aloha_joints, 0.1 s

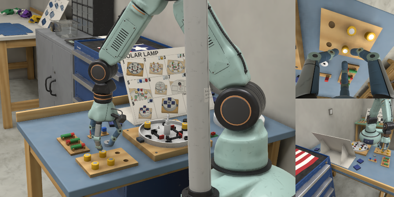R joints -27 22 119 -7 32 -36, 355 191 59, 0 0 -100, 37 93 0, 36, tips 0 -26 146, 22 13 146, -22 13 146. Torso joints 256. Base. Camera -664 842 655, 73 -60 -34, -62 -78 4
[-0.468, 0.380, 2.077, -0.125, 0.552, -0.626, 0.25, 0.000, -0.026, 0.146, 0.022, 0.013, 0.146, -0.022, 0.013, 0.146, 0.256, 0.000, 0.000, 0.000]

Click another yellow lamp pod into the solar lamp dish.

[-0.470, 0.397, 2.085, -0.129, 0.527, -0.619, 0.25, 0.000, -0.026, 0.146, 0.023, 0.013, 0.146, -0.023, 0.013, 0.146, 0.256, 0.000, 0.000, 0.000]
